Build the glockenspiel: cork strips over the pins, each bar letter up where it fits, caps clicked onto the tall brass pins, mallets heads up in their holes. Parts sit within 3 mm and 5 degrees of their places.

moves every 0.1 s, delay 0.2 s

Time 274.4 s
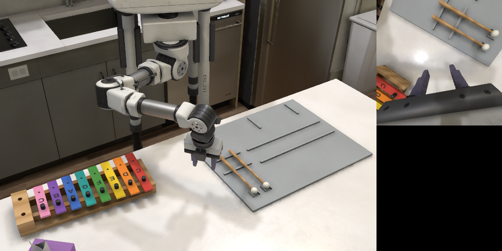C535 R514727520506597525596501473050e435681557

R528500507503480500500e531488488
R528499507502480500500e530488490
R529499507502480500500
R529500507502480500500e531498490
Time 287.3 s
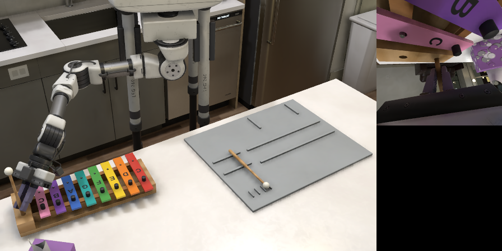C535 R374733479467562429590498457013e395694611

hold
R500500500500500500513
hold
hold
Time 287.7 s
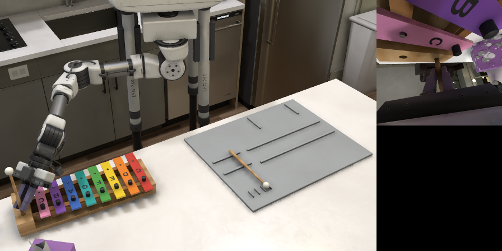C535 R374733479467562429590498457013e395694611

hold
hold
hold
R501498502
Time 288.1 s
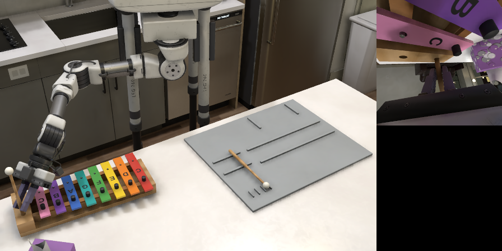C535 R374733479467562429590498457024e395694611

R503494507
R506487515
R511479524
R516474530501500500500
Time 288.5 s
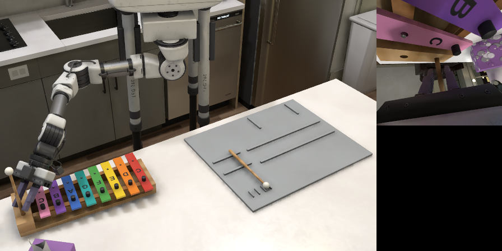C535 R374732480467562429590498457026e395694612

R526474533503498499500
R537480531505496498500
R548489524508494497500
R555498518510492497500
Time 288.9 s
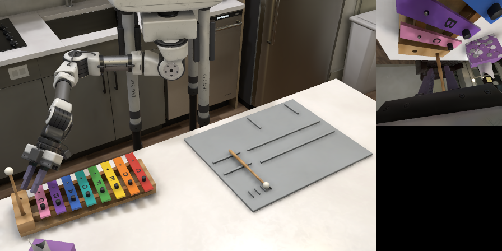C535 R381723491468563429590499457026e394687623

R559502513512491497500e502486495
R560504513512491496500
R560503512512491496500
R559504512512491496500
